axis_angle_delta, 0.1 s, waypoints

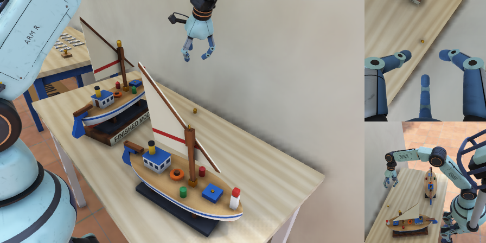R 609 65 306, 14 35 -93, 97 12 19, 56, tips 0 -36 146, 31 18 147, -31 18 147. Base. Camera 6 -574 614, 53 63 -57, 76 -65 -1

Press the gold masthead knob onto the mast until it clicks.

position: 4.1 3.6 -8.9; rotation: -0.77 -0.16 0.62 15.0; gripper: 5.6; thumb: 0.0 0.0 0.0; index: 0.1 0.0 0.0; middle: 0.0 0.0 0.0
base: 0.0 0.0 0.0
